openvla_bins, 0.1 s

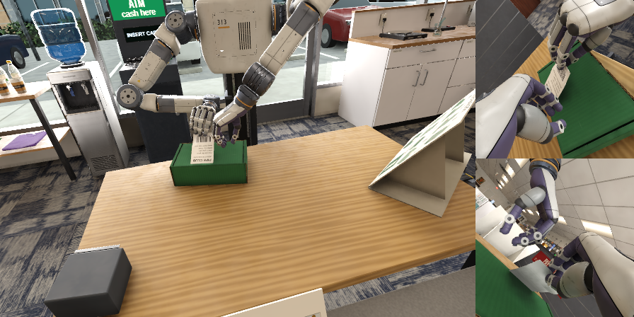R -117 -87 881, -16 90 -40, 7 -39 -92, 0, tips 15 40 124, 21 51 125, 3 49 126, -12 46 120, -27 49 110. L -30 -59 831, 8 84 53, 100 -5 -6, 13, tips 15 -33 124, 21 -61 125, 4 -61 125, -13 -62 122, -28 -63 110. Base. Camera 528, -7 -85 -53

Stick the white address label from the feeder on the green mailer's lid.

129 130 133 128 128 128 0 128 128 128 128 128 128 128 128 128 128 128 128 128 128 128 116 132 130 128 128 128 35 128 128 128 128 128 128 128 128 128 128 128 128 128 128 128 128 128 128
